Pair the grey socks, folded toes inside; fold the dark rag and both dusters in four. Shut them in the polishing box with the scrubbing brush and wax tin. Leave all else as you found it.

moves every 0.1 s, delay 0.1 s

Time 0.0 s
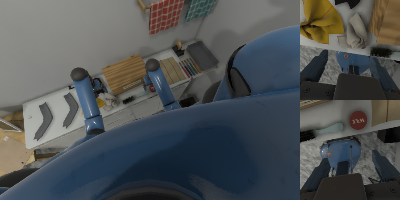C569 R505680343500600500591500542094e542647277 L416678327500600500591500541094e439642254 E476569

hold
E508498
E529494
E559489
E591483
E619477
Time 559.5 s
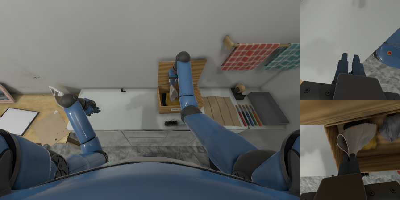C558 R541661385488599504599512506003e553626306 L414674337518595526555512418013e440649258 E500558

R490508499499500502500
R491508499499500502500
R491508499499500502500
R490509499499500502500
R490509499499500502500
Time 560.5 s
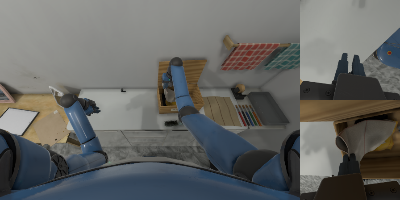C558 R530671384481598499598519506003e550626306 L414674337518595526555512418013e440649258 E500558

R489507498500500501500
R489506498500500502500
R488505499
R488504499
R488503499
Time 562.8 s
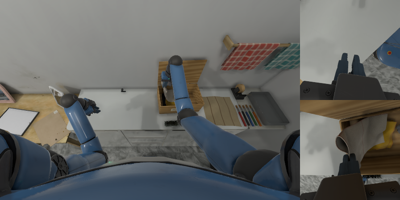C558 R529664383483598505598517507003e549628303 L414674337518595526555512418013e440649258 E500558

R515485499504500498500
R515485499504500498500
R516486499504500498500
R516487499504500498500
R517487499504501498500
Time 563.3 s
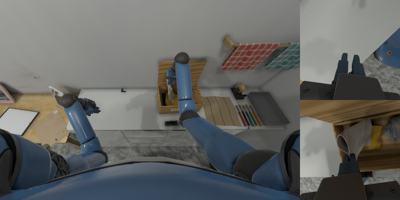C558 R538655382487598513599512507003e551630302 L414674337518595526555512418013e440649258 E500558

R518488499504501497500
R518489499504500497500
R518489499504500498500
R519489499504501498500
R520491499504501497500
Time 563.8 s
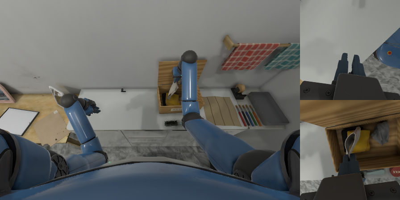C558 R547649382491597521599508507003e555631300 L414674337518595526555512418013e440649258 E500558

R520494500504501497500
R521495500503501497500
R521497500
R521498500501500498500
R516499500500500497500
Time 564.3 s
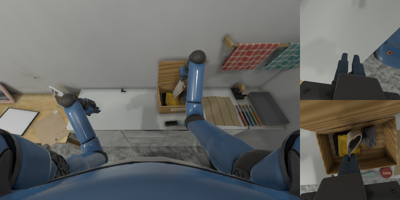C558 R559646382496596527600503506003e559632299 L414674337518595526555512418013e440649259 E500558

R511499500500501498500
R506499500
hold
hold
hold
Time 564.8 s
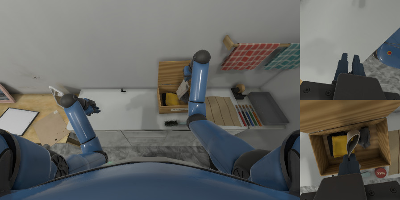C558 R564645382498596527600500505003e560632299 L414674337518595526555512418013e440649258 E500558

hold
hold
hold
hold
hold
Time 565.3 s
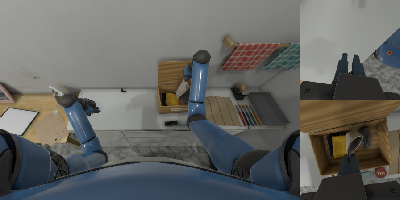C558 R564645382498596527600500505003e560632299 L414674337518595526555512418013e440649258 E500558

hold
R500500500
hold
hold
hold
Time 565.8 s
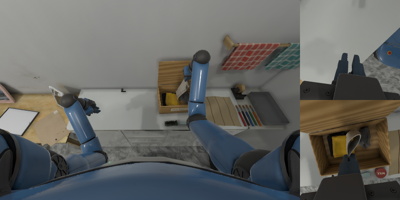C558 R564646382498596527600500505003e560632299 L414674337518595526555512418013e440649258 E500558

hold
hold
hold
hold
hold
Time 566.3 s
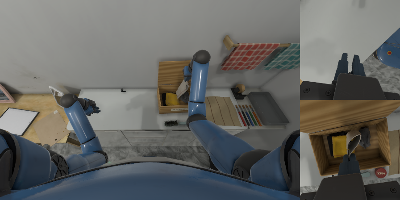C558 R564646382498596527600500505003e560632299 L414674337518595526555512418013e440649258 E500558

hold
R502502500499500499500
R504505500498500499500
R504509500496500500500
R503512501494499500500
R500513500494499500500
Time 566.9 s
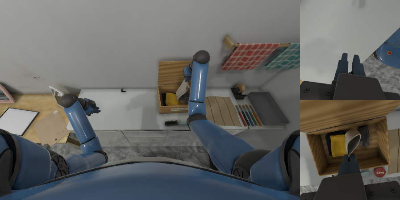C558 R565648382499597524600500505003e561631299 L414674337518595526555512418013e440649259 E500558

R495512499495500500500
R490510499496500500500
R488508499497500501500
R487507499497500501500
R487507499497500502500
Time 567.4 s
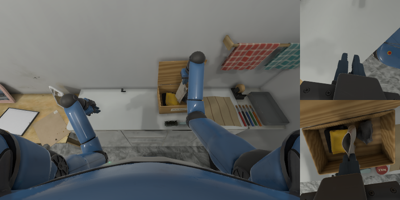C558 R562654382498599514600501506003e559630301 L414674337518595526555512418013e440649258 E500558

R486507499497500502500
R486506499497500502500
R486506499497500502500
R486506499498499502500
R486507499498499502500
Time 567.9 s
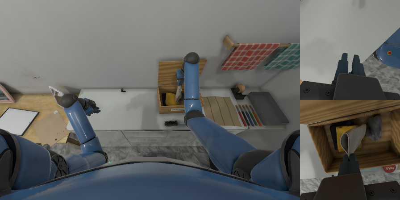C558 R554658381494599509600505506003e557629302 L414674337518595526555512418013e440649258 E500558

R486507498498500502500
R487507499498500502500
R487508499498500502500
R487507499498500502500
R487507499498500502500
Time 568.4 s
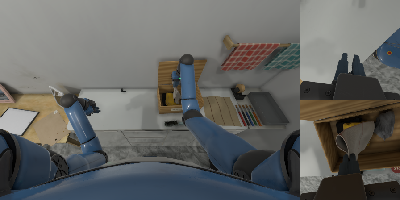C558 R547662381491599505599509506003e555629302 L414674337518595526555512418013e440649259 E500558

R487508499499500502500
R487508499499500502500
R487508498498500502500
R487507499499500502500
R487508500499500502500
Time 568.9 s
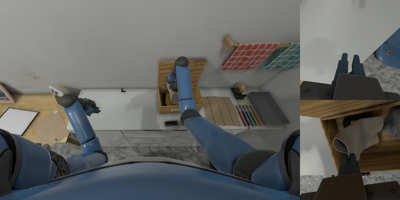C558 R540667380487599501599513506003e552629303 L414674337518595526555512418013e440649259 E500558

R487508499499500502500
R487508499500500502500
R487508499500500502500
R487508499499500503500
R487507499499500503500
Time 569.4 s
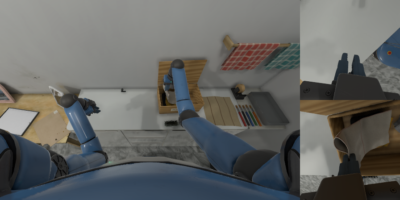C558 R532671380484599500598516506003e550629302 L414674337518595526555512418013e440649258 E500558

R487506499
R486505499500500501500
R485505499500500501500
R486504499500500501500
R489502499500500501500
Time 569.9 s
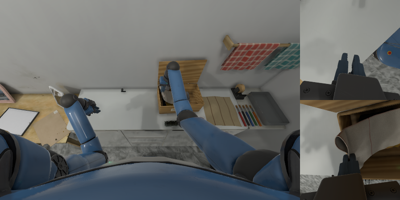C558 R525675380481598499598519506003e548629302 L414674337518595526555512418013e440649258 E500558

R493501499500500501500
R496500499
hold
hold
hold
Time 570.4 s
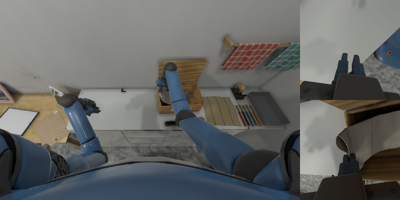C558 R521676379480598499598520506003e546629302 L414674337518595526555512418013e440649258 E500558

hold
R502502501
R505505501
R508508501
R510509501500501501500
R512509502
R513508502500500501500
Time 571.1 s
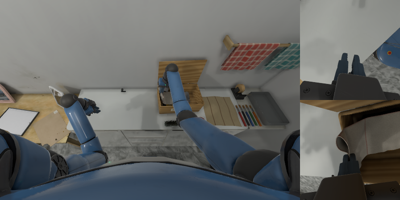C558 R524679380479598499598521505003e548629302 L414674337518595526555512418013e440649258 E500558

R514506502501500501500
R514505502501500501500
R514505502501500501500
R514504502501500502500
R514504502501500502500
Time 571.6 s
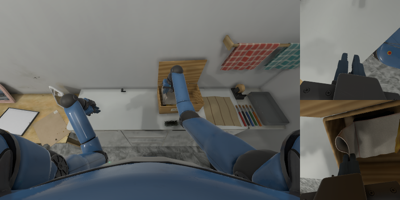C558 R532683381477597500597522506003e552630302 L414674337518595526555512418013e440649258 E500558

R515504502501500502500
R514504502501500503500
R514505502501500503500
R514506501500500503500
R513506501500500503500
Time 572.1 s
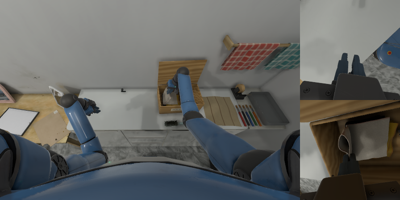C558 R539685382473596502596527506003e556630301 L414674337518595526555512418013e440649258 E500558

R512506502501500504500
R512508502501500504500
R512509501501500504500
R512510501501500504500
R510510501501499504500
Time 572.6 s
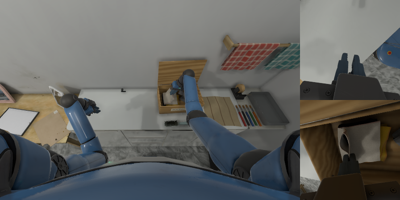C558 R547690383466594503594533507003e561629302 L414674337518595526555512418013e440649258 E500558

R509510501501500504500
R508511501501500504500
R508512501501500504500
R508512501500500504500
R507512500500500504500
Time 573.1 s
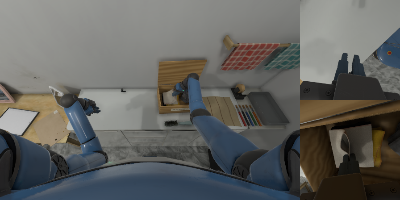C558 R551696384459591504591541508003e565627304 L414674337518595526555512418013e440649258 E500558

R505509501500500503500
R503507501500499502500
R501503500
R500500500500500501500
hold
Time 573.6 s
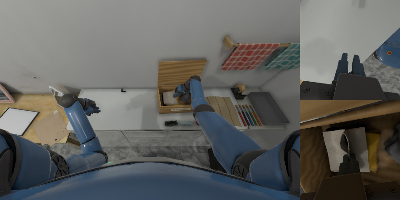C558 R554701384455589503589545508003e567624307 L414674337518595526555512418013e440649258 E500558

hold
R500500499
hold
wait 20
R501500500
R503501500
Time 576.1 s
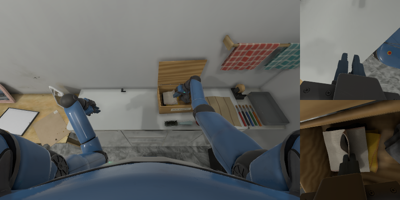C558 R554701384454589503589546508003e568624307 L414674337518595526555512418013e440649258 E500558

R504502500500500501500
R504502500
R504502500
R504501500501500501500
hold
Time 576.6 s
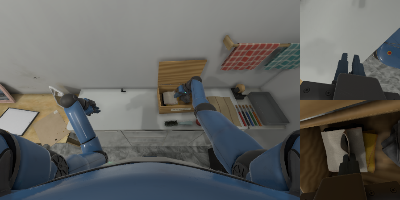C558 R556702384453588503588546508003e569622309 L414674337518595526555512418013e440649258 E500558

hold
hold
R499500499500500500511
hold
R500500500
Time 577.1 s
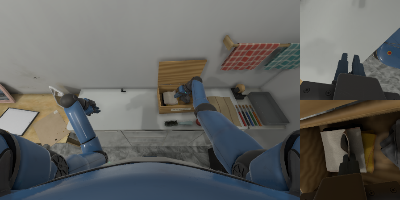C558 R556702384453588504588547508003e569622308 L414674337518595526555512418013e440649258 E500558

hold
hold
hold
hold
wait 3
R503499500499500500500
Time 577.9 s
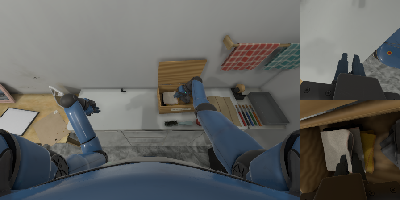C558 R556702384453588504588547508014e569622308 L414674337518595526555512418013e440649258 E500558

R506497500
R510495500500500499500
R513493500
R513490500500500498500
R511489499500500497500
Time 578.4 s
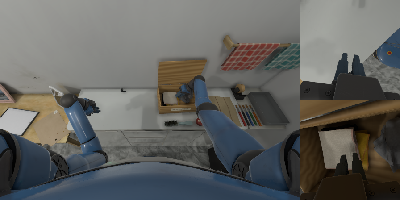C558 R561700384454589503588546508014e571622309 L414674337518595526555512418013e440649258 E500558

R507487499500500496500
R504485499500500495500
R501485498500501494500
R500486497500501494500
R499486496500500495500
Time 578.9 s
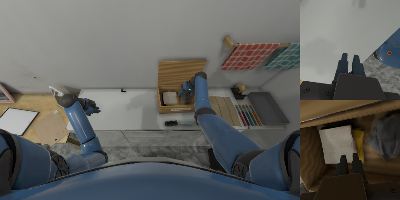C558 R564692384462593504592537507014e570626304 L414674337518595526555512418013e440649258 E500558

R500485496500500495500
R500485495500500495500
R499485496501500495500
R499486495501500494500
R499486494501501493500
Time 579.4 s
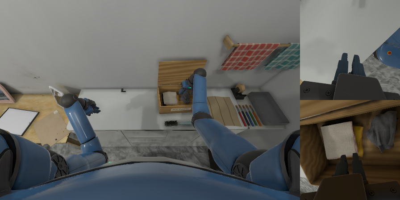C558 R563684381472596505596528508014e566630300 L414674337518595526555512418013e440649258 E500558

R499486493500501493500
R499486493500500494500
R499487493501500494500
R498488492501500494500
R498487492500500494500
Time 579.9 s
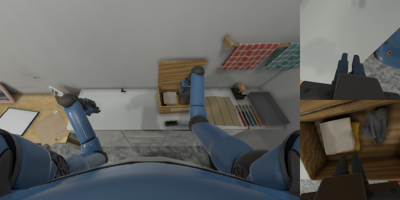C558 R563677377484598507599515507014e563634296 L414674337518595526555512418013e440649258 E500558

R498487492500501494500
R498487491500501495500
R498488491500500495500
R498490494501500496500
R499493496
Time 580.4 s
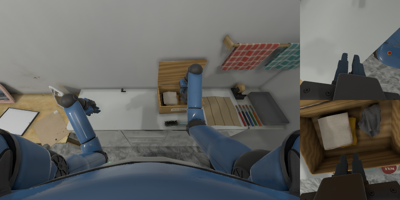C558 R562670373495600508600505506014e560636293 L414674337518595526555512418013e440649259 E500558

R499497497500500499500
R500499499
hold
hold
R500500495500497499532
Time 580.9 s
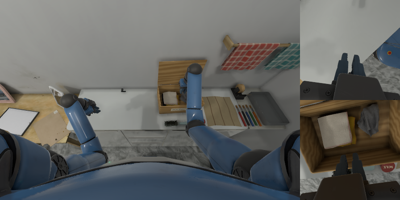C558 R562668372496600508600504506014e559637292 L414674337518595526555512418013e440649258 E500558

R500500489500493499500
R500500482501489498500
R501501477502485497500
R501502476502484497500
R500502476502484497500
